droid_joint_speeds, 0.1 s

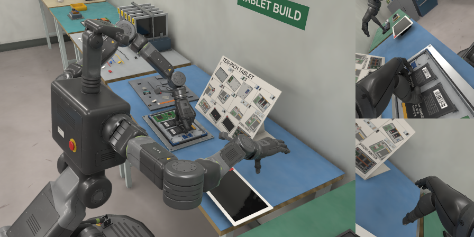R joints 52 108 -53 121 -138 25 -121, 474 -480 105, 41 -8 -91, 91 -4 42, 96, tips 15 -12 123, 21 106 124, 4 106 125, -13 107 122, -28 104 102. L joints 131 7 -139 94 0 35 97, 433 -46 17, -8 1 -100, 21 98 0, 30, tips 17 -16 107, 16 -78 108, 6 -45 65, -10 -42 58, -22 -41 53. Torso joints 175. Base. Camera -371 -975 878, 54 64 -55, 77 -64 1

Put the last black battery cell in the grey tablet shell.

[0.00, 0.00, 0.00, 0.00, 0.00, 0.00, 0.00, 0.00, 0.000, 0.000, 0.000, 0.000, 0.000, 0.000, 0.000, 0.000, 0.000, 0.000, 0.000, 0.000, 0.000, 0.000, 0.000, 0.00, 0.00, 0.00, 0.00, 0.00, 0.00, 0.00, 0.72, -0.004, 0.020, 0.004, 0.001, -0.020, 0.004, 0.000, 0.000, 0.000, 0.000, 0.000, 0.000, 0.000, 0.000, 0.000, 0.000, 0.000, 0.000, 0.00]
